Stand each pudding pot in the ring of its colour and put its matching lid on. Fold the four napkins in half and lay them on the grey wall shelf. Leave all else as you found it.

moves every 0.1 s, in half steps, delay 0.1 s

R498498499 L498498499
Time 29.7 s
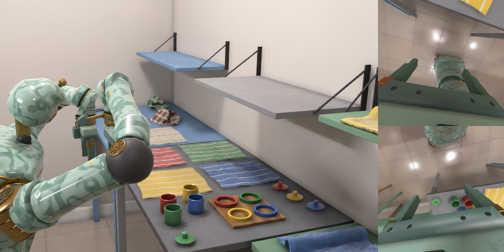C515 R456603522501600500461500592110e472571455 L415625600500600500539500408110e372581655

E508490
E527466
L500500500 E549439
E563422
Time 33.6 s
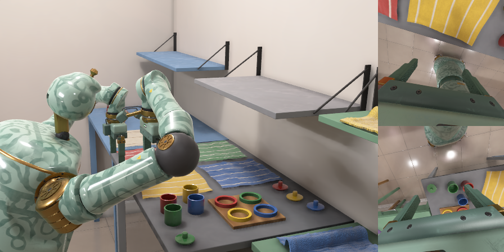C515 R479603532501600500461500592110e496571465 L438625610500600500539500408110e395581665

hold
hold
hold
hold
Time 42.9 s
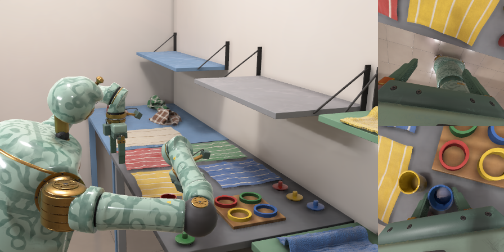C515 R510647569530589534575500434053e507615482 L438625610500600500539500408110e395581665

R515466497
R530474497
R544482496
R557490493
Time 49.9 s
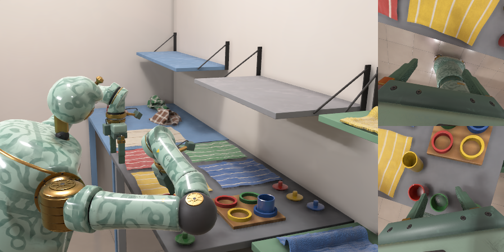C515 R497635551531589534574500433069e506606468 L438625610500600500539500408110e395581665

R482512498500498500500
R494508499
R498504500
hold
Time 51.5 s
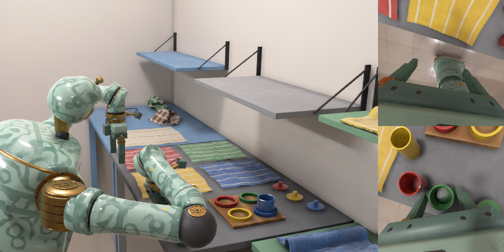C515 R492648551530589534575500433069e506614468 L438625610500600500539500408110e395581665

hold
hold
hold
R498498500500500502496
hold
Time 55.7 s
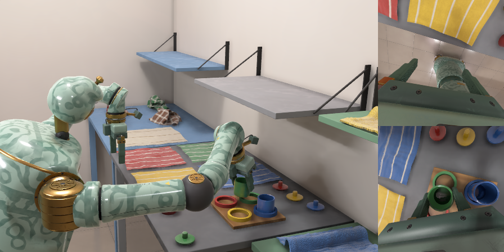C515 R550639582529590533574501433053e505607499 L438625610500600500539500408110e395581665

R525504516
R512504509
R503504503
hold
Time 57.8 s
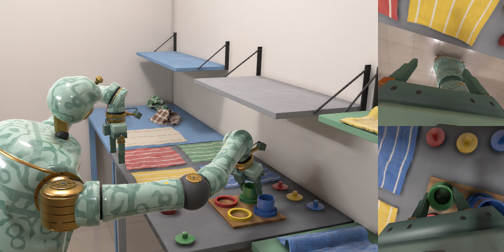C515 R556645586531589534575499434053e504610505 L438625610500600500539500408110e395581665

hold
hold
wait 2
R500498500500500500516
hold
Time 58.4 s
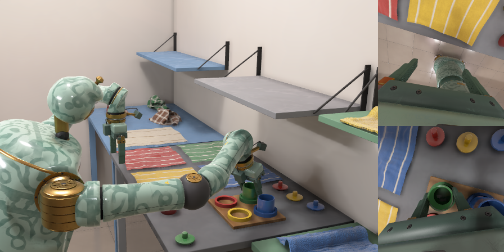C515 R556645586530589534575500434053e504610505 L438625610500600500539500408110e395581665

hold
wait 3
R497494497
R493486494
R490476489
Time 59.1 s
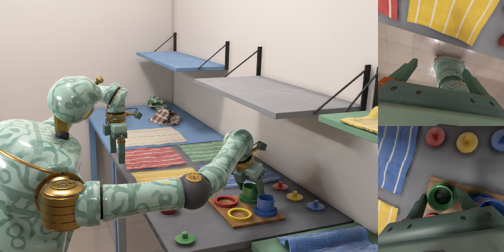C515 R556645586530589534575500434069e504609505 L438625610500600500539500408110e395581665

R487468487
R479462485500502500500
R468462488
R452470493
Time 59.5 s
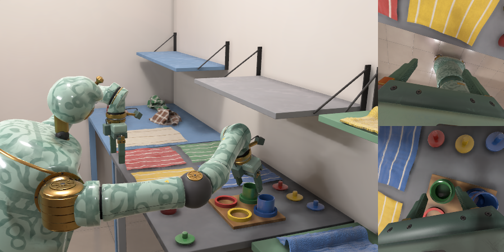C515 R553639584531589534574500433069e505606502 L438625610500600500539500408110e395581665

R436480499
R422488506
R413494510
R411496512
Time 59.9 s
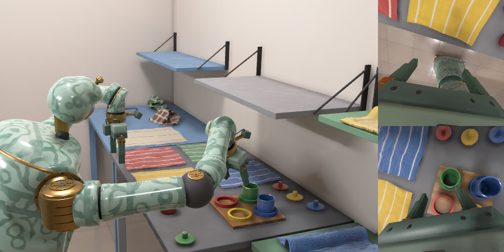C515 R541634584531589534574500433069e506604497 L438625610500600500539500408110e395581665

R409498513498498501500
R409498513
R410498514
R421502512500500500500
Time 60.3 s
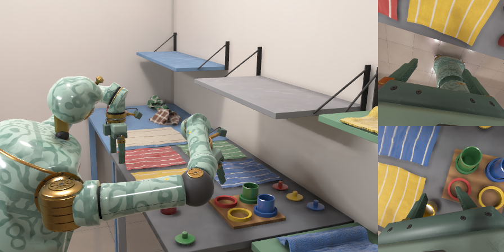C515 R522634587531589534574500433069e506603498 L438625610500600500539500408110e395581665

R432506509
R452510505
R470512503e497512512
R485510503e498514508
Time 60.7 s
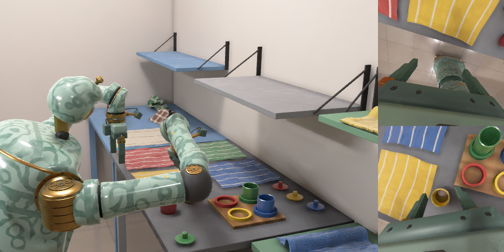C515 R507635589531589534574500433069e505603501 L438625610500600500539500408110e395581665

R494508501
hold
hold
hold
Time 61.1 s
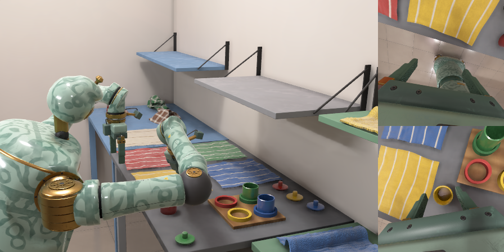C515 R506638589531589534575500433069e505605502 L438625610500600500539500408110e395581665

R500502500
R500506498
R500514498
R500522498
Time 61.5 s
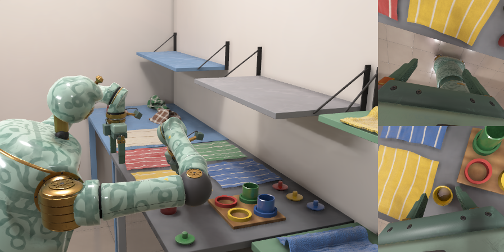C515 R506639589531589534575500433069e505605502 L438625610500600500539500408110e395581665

R500528500
R500530500
R500530500
R498526500
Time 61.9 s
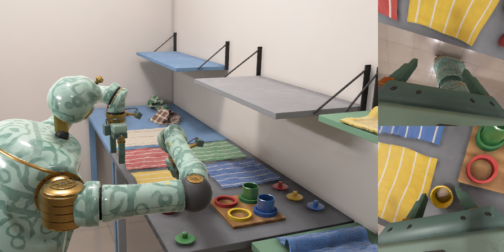C515 R506645589531589534575500433069e505609501 L438625610500600500539500408110e395581665

R498518500
R498510500
hold
hold
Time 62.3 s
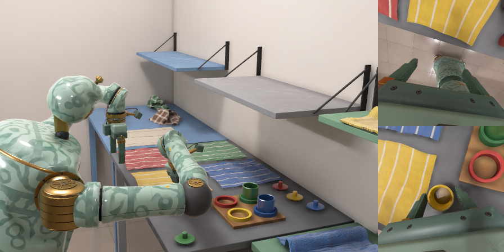C515 R506649589531589534575500433069e505612501 L438625610500600500539500408110e395581665

hold
R500498500500500502496
hold
hold
R499498498500502498496
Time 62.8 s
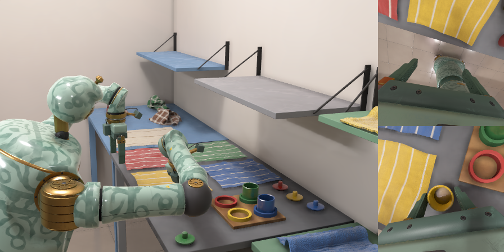C515 R506649589530589534575500433065e505612501 L438625610500600500539500408110e395581665

hold
R498500500500500500496
hold
R498498500500500500496
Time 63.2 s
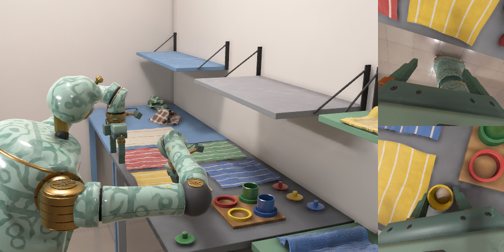C515 R506649589530589533574500433057e505612501 L438625610500600500539500408110e395581665

hold
R500498500500500500496
hold
R500500500500500500496
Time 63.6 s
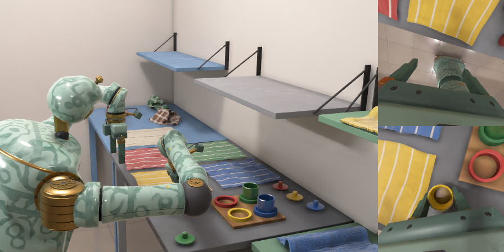C515 R506649589530589533574500433053e505612501 L438625610500600500539500408110e395581665

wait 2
R498494500502498500500
R498488500
R499478498
R500468498500500498500
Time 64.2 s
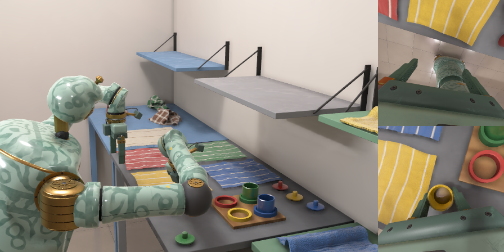C515 R506648589530589534575500434053e505612501 L438625610500600500539500408110e395581665

R506464493
R513466487
R526474475
R537484466
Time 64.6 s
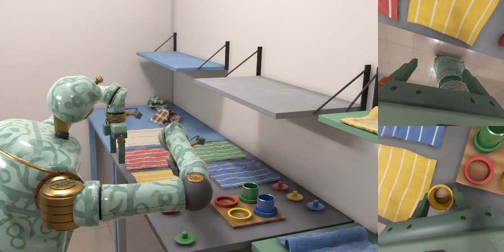C515 R507641588530589534575500434053e505607499 L438625610500600500539500408110e395581665

R547490456
R553494451
R555498449
R555498449
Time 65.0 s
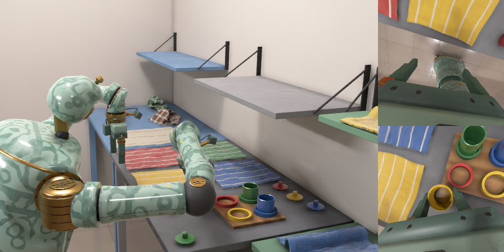C515 R517639579530589534575500434053e507607490 L438625610500600500539500408110e395581665

R555496449
R555496449
R557496450
R555496451
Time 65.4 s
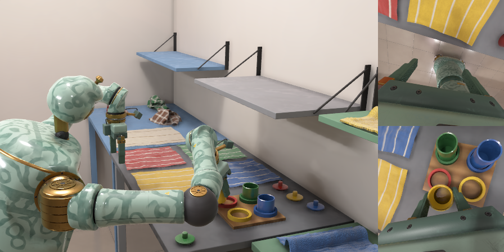C515 R529639568530589534575500434053e507608479 L438625610500600500539500408110e395581665

R552498453
R545502457
R534504467
R522506478
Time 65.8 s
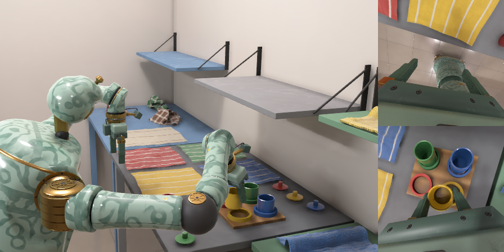C515 R541639558530589534575500434053e507608471 L438625610500600500539500408110e395581665

R511504490
R503502497
R498500500
hold
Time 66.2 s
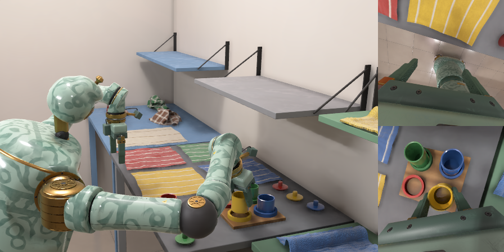C515 R544640555530589534575500433053e506609469 L438625610500600500539500408110e395581665

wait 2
R498500500
R498502500
R498504500
R498506500
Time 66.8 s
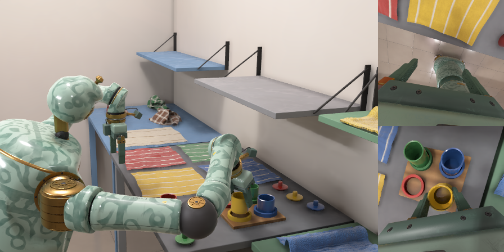C515 R544641555530589534575500433053e506609469 L438625610500600500539500408110e395581665

R498508500
R498508500
R500508500
R500506500
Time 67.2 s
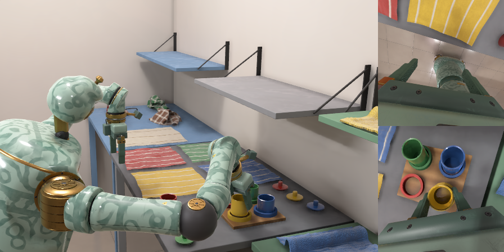C515 R543643555530589534575500433053e506611469 L438625610500600500539500408110e395581665

R498506500
R498508500
R498508500
R500506500
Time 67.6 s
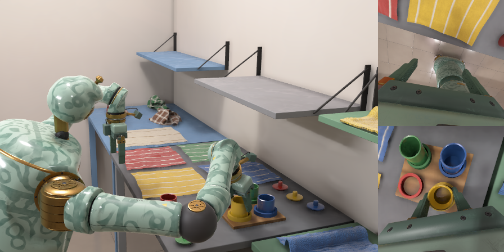C515 R543645555530589534575500434053e506612469 L438625610500600500539500408110e395581665

R500506498
R499508498
R498498500
hold
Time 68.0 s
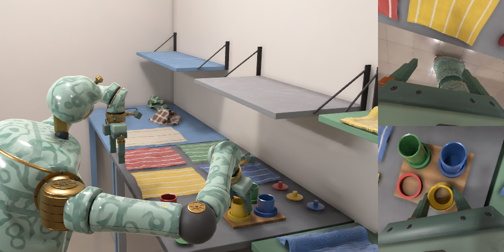C515 R544646555531589534575500434053e506612469 L438625610500600500539500408110e395581665

hold
hold
hold
hold
R500498498500500500516
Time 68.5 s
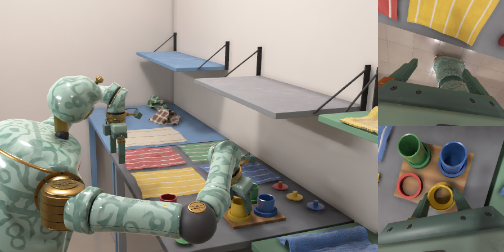C515 R543646555530589534575500433053e506612469 L438625610500600500539500408110e395581665

hold
R498498500
hold
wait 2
R497494497500500498500
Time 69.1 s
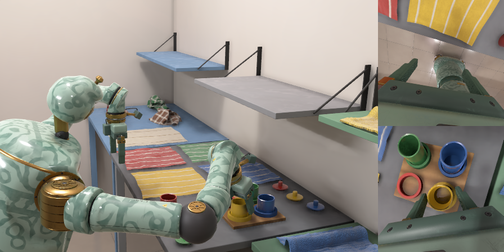C515 R543646555530589534575500433069e506612469 L438625610500600500539500408110e395581665

R495488495
R492476490
R487468487
R480464489
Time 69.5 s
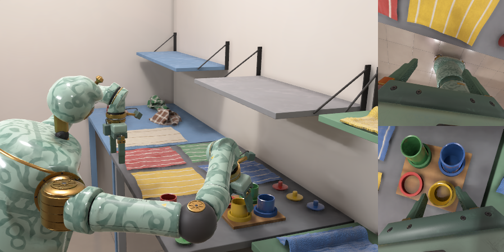C515 R542642554531589534575500433069e506611468 L438625610500600500539500408110e395581665

R471464493
R457470500
R442480509
R430488518
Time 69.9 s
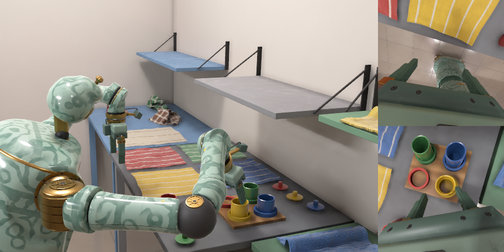C515 R535636553531589534575500433069e506607466 L438625610500600500539500408110e395581665

R422494525
R416498525
R416498527
R417496528
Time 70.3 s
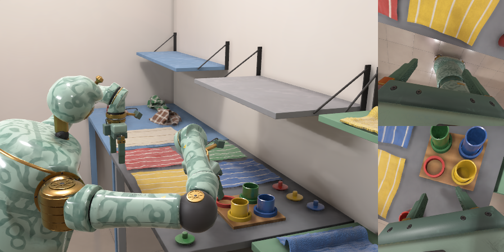C515 R518635559531589534574500433069e506606469 L438625610500600500539500408110e395581665

R417498528
R416498527
R418500526
R429502522
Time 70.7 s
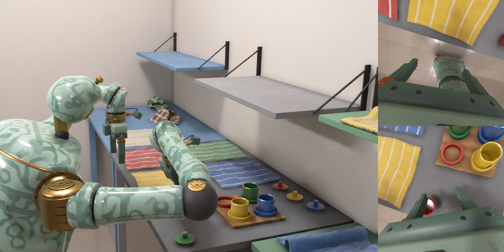C515 R500634565531589535574500433069e507603478 L438625610500600500539500408110e395581665

R440504519
R458508515
R473512508
R487512503
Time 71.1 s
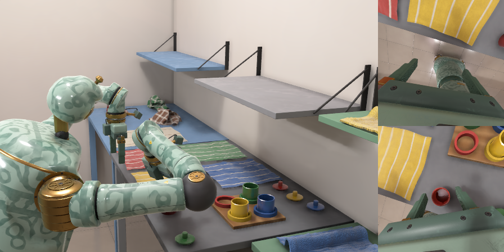C515 R489636569531589535575500433069e507602487 L438625610500600500539500408110e395581665

R496508501
R500504500
hold
hold
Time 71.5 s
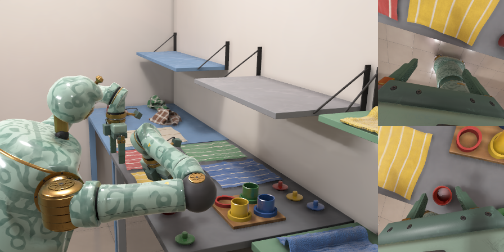C515 R488638569531589535575500433069e507603489 L438625610500600500539500408110e395581665

hold
R498502500498500501500
R498508500
R498514501
R498520500
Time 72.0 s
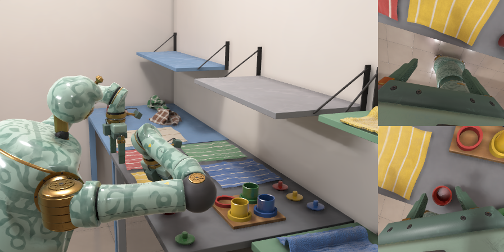C515 R488639569530589534575500433069e507603489 L438625610500600500539500408110e395581665

R498528500
R498532500
R500528500
R498524500
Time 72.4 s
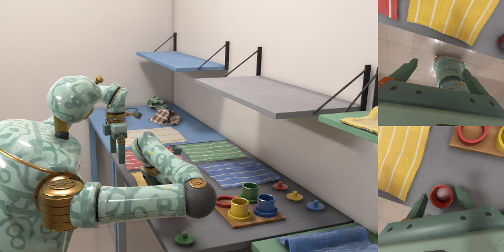C515 R488645569530589534575500434069e507607489 L438625610500600500539500408110e395581665

R498518500
R500510500
hold
R499500498
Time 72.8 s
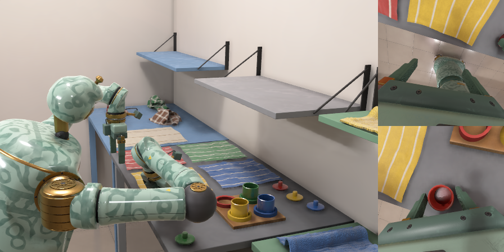C515 R488649569530589534575500434069e507609489 L438625610500600500539500408110e395581665

hold
hold
R500500500500500500496
hold
R498498500500500500496
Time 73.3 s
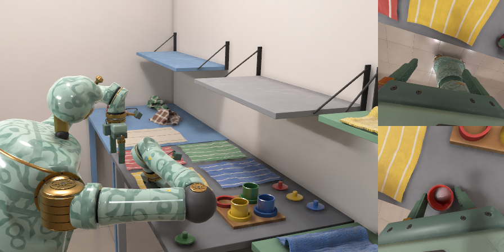C515 R488649569530589534575500434065e507610488 L438625610500600500539500408110e395581665

hold
R498498500500500500496
hold
R500500500500500500496
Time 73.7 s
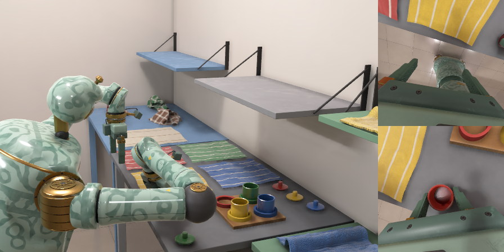C515 R488649569530589534575500434058e507610488 L438625610500600500539500408110e395581665

hold
R498498500500500500496
hold
R498498500500500500496
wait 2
